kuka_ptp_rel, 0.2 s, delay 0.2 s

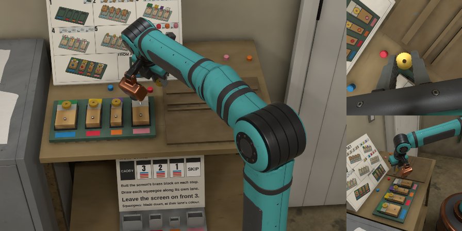R joints -10 -1 104 -21 70 -105, 678 34 81, 19 -31 -93, -85 -52 0, 24. Camera -591 485 1211, 68 -26 -69, -37 -93 -1

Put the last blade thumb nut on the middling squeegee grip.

PTP_REL {A1 -1.68, A2 0.03, A3 0.78, A4 -0.19, A5 -0.16, A6 1.92}
GRIP(0.4)
